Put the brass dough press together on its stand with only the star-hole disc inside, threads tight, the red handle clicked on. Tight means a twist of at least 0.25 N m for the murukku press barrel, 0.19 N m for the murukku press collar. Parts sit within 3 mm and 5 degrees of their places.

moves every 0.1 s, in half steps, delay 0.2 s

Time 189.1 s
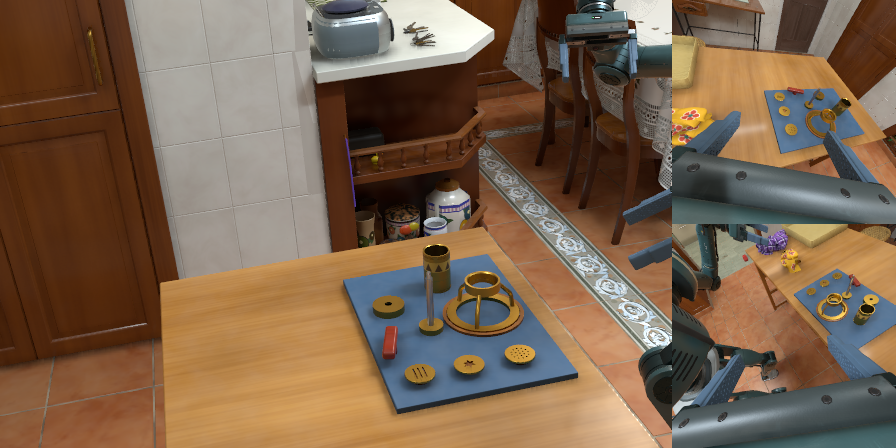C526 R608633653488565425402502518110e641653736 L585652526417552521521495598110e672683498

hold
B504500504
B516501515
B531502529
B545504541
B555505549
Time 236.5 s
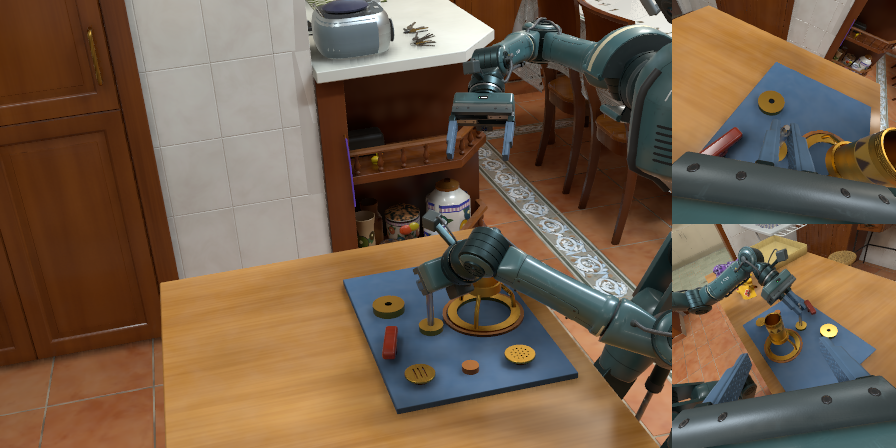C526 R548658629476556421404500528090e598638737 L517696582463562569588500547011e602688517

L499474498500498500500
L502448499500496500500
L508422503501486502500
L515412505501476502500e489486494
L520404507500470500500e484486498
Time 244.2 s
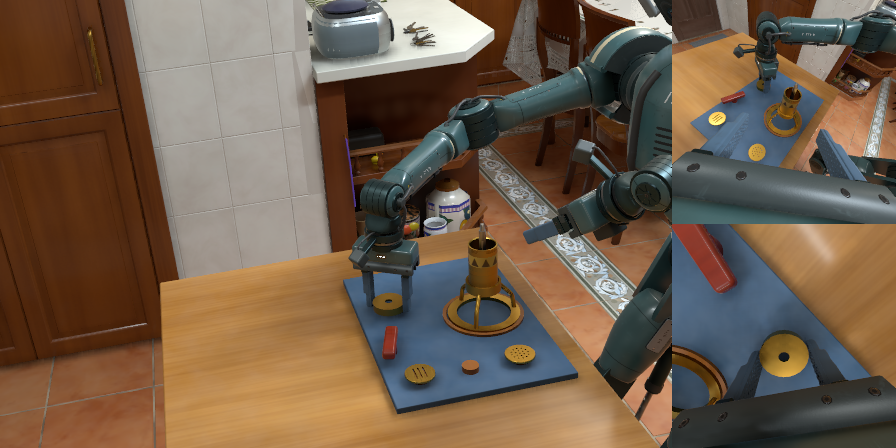C526 R503711599500600499406500534058e549651657 L563658555447556564577500564090e643665480

R544424490502468499500
R546426491500466500500
R546430491499464498500
R546430491501464497500
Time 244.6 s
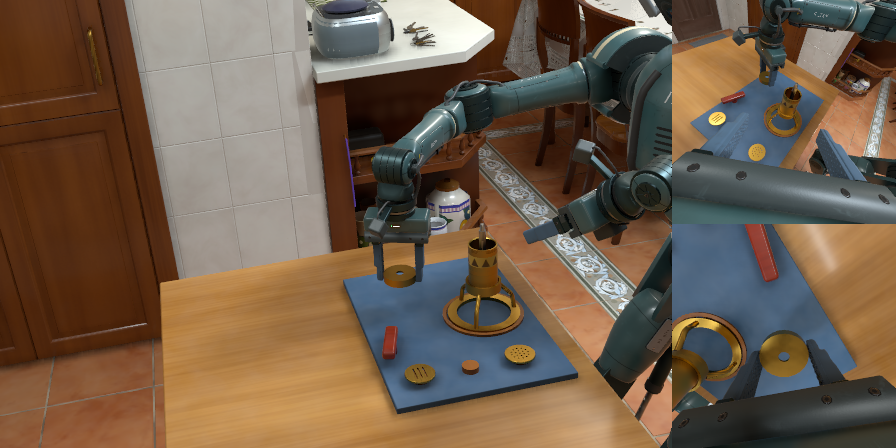C526 R510697597499600499401499515058e547644662 L563658555447556564577500564090e643665480

R547428489502466499500
R547428489500466500500
R549430488499464498500
R549434488499464498500
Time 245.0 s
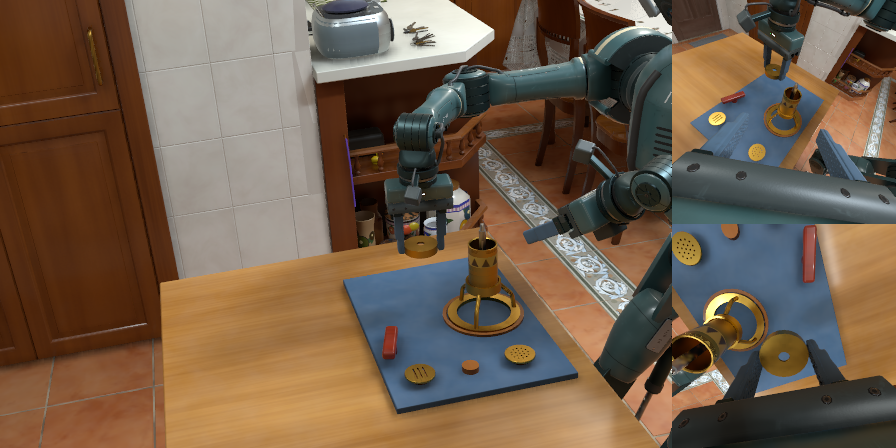C526 R520681595500600499401499489058e547637664 L563658555447556564577500564090e643665480

R553442486500464500500
R560456488502466499500e503458501
R567472485502466499500e503466501
R567488485500468500500e501484497
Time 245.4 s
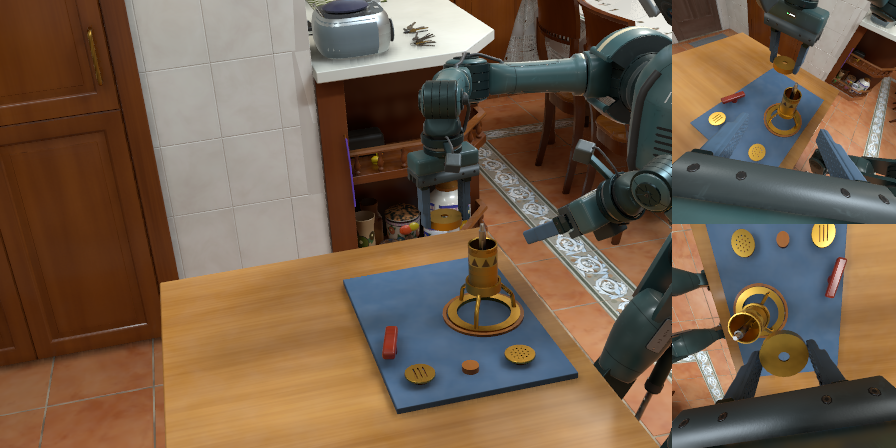C526 R533669592500600499408499460058e547630664 L563658555447556564577500564090e644665480

R555504487499476498500
R536510492499484498500
R518508497
hold
